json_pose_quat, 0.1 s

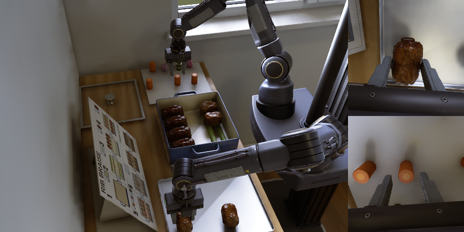R 418 -435 945, 0 0 -100, 100 -1 0, 45. L 566 290 920, 0 0 -100, -100 1 0, 49. Base. Camera 729 889 1946, -16 -71 -68, -98 22 0
{"right": {"position": [0.418, -0.435, 0.945], "rotation": [0.000, 0.709, 0.705, 0.001], "gripper": 0.045}, "left": {"position": [0.566, 0.290, 0.920], "rotation": [0.000, -0.704, 0.710, -0.002], "gripper": 0.049}, "base": [0.000, 0.000, 0.000]}

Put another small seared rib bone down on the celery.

{"right": {"position": [0.418, -0.435, 0.944]}, "left": {"position": [0.566, 0.289, 0.973], "rotation": [0.000, -0.719, 0.695, -0.001], "gripper": 0.042}}
